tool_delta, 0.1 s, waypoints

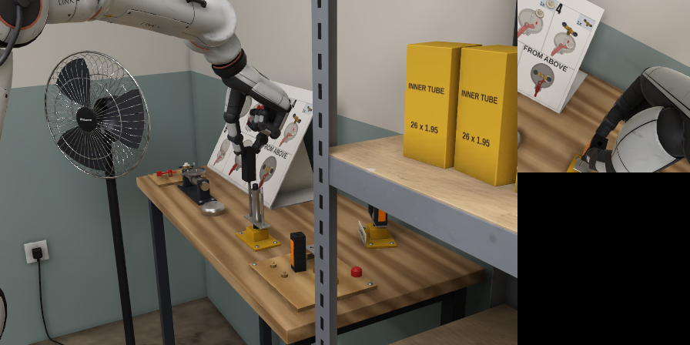R -32 304 1162, -19 97 18, 87 7 49, 7, tips 23 46 176, 22 85 178, 9 63 92, -14 60 82, -31 59 74. Camera 506, -1 30 95, 100 4 0

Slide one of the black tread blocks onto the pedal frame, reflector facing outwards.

R497501509498500500493t501506499i501495499m500500500r500500500l501500500
